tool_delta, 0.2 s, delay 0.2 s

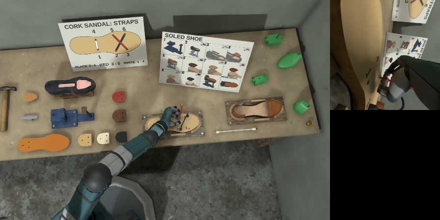R 83 1436 386, 81 58 11, -7 -9 99, 1, tips 19 34 106, 19 56 108, 7 45 62. Base. Camera 1482, 0 96 28, 100 0 0

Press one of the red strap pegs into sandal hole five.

R506500504497500508499t503518490i503484490m500500500
